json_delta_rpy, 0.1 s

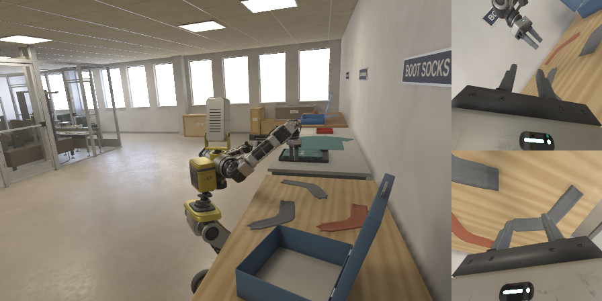R 486 -144 1044, 0 0 -100, 23 97 0, 59. L 464 125 1045, 24 -96 12, -41 -21 -89, 40. Base. Camera -562 -1434 1513, 40 88 -24, 90 -43 -6

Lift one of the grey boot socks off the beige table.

{"right": {"position": {"x": 10.1, "y": -11.3, "z": -14.1}, "rotation": {"roll": 0.0, "pitch": 0.1, "yaw": -1.0}, "grip": 0.51}, "left": {"position": {"x": 15.9, "y": -16.2, "z": -14.9}, "rotation": {"roll": 6.4, "pitch": 3.9, "yaw": -2.8}}}
